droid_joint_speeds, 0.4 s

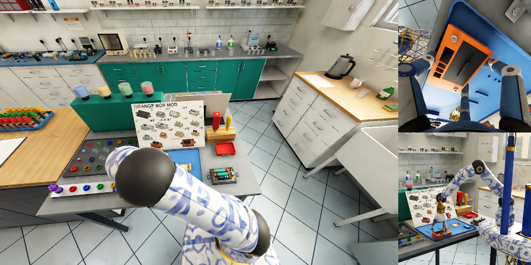R joints -76 38 -23 104 19 40 42, 308 397 28, 3 1 -100, 100 2 3, 80, tips 0 -62 146, 32 23 146, -37 22 146. Torso joints 592. Base. Camera 19 144 716, 68 -6 -73, -9 -100 0

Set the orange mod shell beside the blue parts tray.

[0.00, 0.00, 0.00, 0.00, 0.00, 0.00, 0.00, 0.26, 0.000, -0.071, 0.010, 0.066, 0.064, 0.013, -0.055, 0.052, 0.009, 0.000, 0.000, 0.000, 0.000]
